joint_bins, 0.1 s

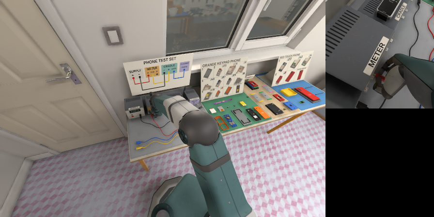R joints -71 47 82 41 112, 248 618 23, -40 54 -74, 64 -42 -65, 1, tips 17 36 106, 19 58 107, 7 45 62. Torso joints 473. Base. Head 46 52. Camera -8 227 696, 43 44 -79, 72 -70 0

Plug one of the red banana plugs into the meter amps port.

128 124 134 126 130 0 128 128 128 128 128 128 128 128 128 128 128 128 128 128 128
